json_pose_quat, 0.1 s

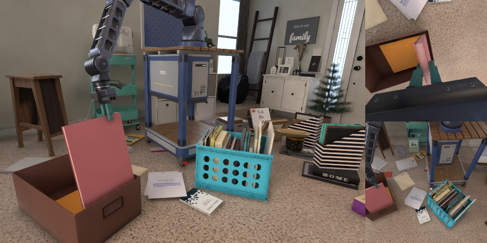R 536 -823 501, 19 8 -98, 91 37 21, 17. Camera 1470 -1081 743, -79 55 -27, 57 82 2
{"arm": {"position": [0.536, -0.823, 0.501], "rotation": [0.059, 0.555, 0.825, 0.088], "gripper": 0.017}}

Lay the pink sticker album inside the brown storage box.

{"arm": {"position": [0.510, -0.833, 0.436], "rotation": [0.081, 0.552, 0.821, 0.118], "gripper": 0.000}}
